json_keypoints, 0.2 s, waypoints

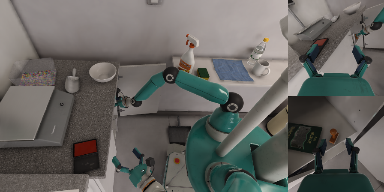R 746 -258 87, 79 -24 -57, -29 -96 0, 58. L 508 187 361, 80 -60 -8, -57 -70 -44, 96. Camera 396 442 1048, 12 -64 -76, -97 -24 5
{"right": {"points": [651.3, -229.9, 154.6, 757.1, -220.9, 86.6, 734.9, -295.4, 86.6]}, "left": {"points": [412.4, 258.4, 370.3, 475.2, 146.0, 336.0, 540.9, 227.1, 386.6]}}

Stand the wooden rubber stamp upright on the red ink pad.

{"right": {"points": [659.3, -226.1, 150.9, 765.6, -214.5, 84.0, 745.4, -289.5, 84.0]}, "left": {"points": [412.3, 258.5, 370.2, 475.0, 146.0, 336.0, 540.7, 227.1, 386.6]}}
